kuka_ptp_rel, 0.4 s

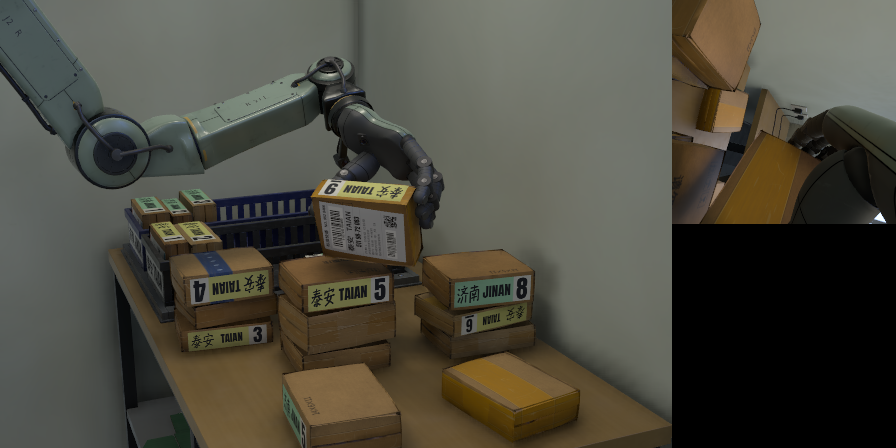R joints 4 25 81 -68 -101 8, 561 -248 213, -65 -55 -53, 63 -77 1, 115, tips 19 -17 145, 27 132 145, 5 130 147, -16 131 143. Torso joints 678. Base. Camera -23 -1221 521, 46 84 -27, 88 -48 -1

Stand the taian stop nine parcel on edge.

PTP_REL {A1 -8.79, A2 -8.32, A3 2.22, A4 -11.91, A5 4.79, A6 -7.87}
GRIP(113.4)
